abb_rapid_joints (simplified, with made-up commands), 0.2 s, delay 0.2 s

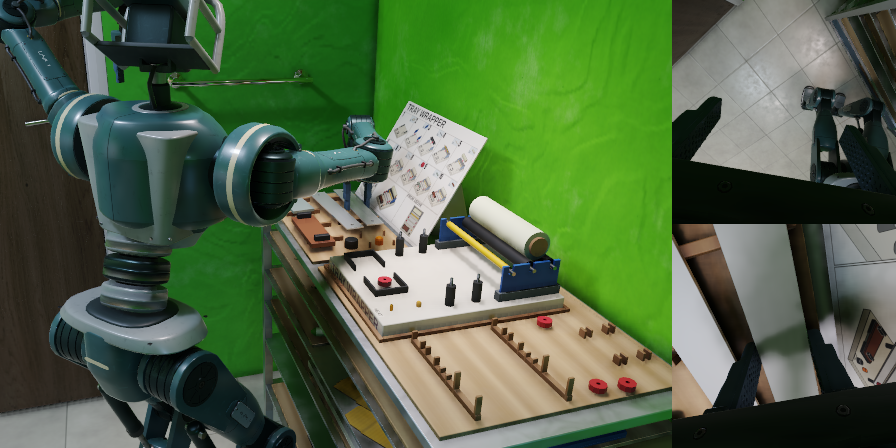R joints 83 11 -83 49 -99 90 -12, 607 -103 27, 0 0 -100, 76 -65 0, 43. L joints 2 133 10 95 135 -96 11, 357 412 328, 0 0 -100, 0 -100 0, 110. Torso joints 358. Base. Camera -857 -905 640, 80 47 -37, 52 -86 3
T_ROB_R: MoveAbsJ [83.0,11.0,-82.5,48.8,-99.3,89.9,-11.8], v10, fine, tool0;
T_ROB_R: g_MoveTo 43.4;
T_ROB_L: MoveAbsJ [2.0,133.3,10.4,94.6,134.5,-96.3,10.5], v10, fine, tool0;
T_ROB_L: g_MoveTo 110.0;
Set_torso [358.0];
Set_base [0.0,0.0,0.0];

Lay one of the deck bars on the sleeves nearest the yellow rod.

T_ROB_R: MoveAbsJ [85.1,12.5,-81.8,51.3,-98.4,92.4,-10.9], v50, fine, tool0;
T_ROB_R: g_MoveTo 32.5;
T_ROB_L: MoveAbsJ [2.1,133.3,10.4,94.7,134.5,-96.3,10.5], v10, fine, tool0;
Set_base [-0.1,-0.2,0.0];
